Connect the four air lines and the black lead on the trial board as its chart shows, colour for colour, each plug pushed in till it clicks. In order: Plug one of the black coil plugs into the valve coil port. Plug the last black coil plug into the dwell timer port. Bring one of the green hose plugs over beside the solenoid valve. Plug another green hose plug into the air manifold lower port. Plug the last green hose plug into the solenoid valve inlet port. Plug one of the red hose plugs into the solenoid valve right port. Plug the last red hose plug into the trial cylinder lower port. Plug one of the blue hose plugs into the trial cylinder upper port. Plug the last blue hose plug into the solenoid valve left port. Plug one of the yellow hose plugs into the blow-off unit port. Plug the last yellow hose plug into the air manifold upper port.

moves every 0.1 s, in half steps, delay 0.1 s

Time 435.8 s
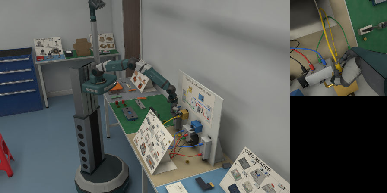C526 R569753671562560449464579550013t517527606i518567608m506543574e477653715

R450468525507522498500
R456478523509536494500
R469490519513544492500
R481498516516548492500
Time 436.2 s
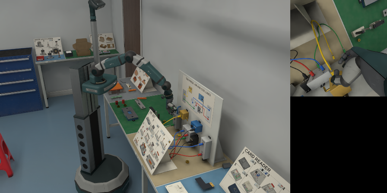C526 R560747676555561443474578558013t517527606i518567608m506543574e473643717

R487502511516550492500
R490504510516550492500
R491506509515550489500
R491506509514550488500
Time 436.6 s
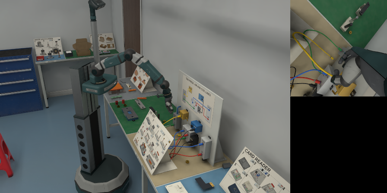C526 R556748678536565433503571570013t517527606i518567608m506543574e472640718

R491506509515548486500
R491508509515548486500
R492510507516548485500
R492510507516548482500
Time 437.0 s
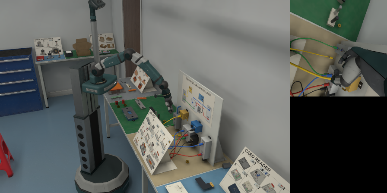C526 R553749679517570431536561571013t517527606i518567608m506543574e472639719

R492510507515546479500
R492510507515546479500
R492510507517544477500
R491510506518544476500
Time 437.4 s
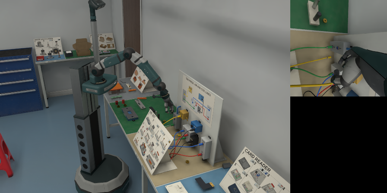C526 R551752681503577437571543556013t517527606i518567608m506543574e471637718

R492512504518544476500
R492512504519542474500
R492514504519540474500
R491514506520540473500
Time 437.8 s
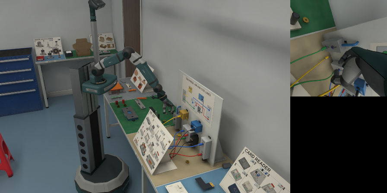C526 R549755682499585448592521534013t517527606i518567608m506543574e470636718

R491516506523540472500
R492518504524538473500
R492522504524538473500
R492528504526538472500
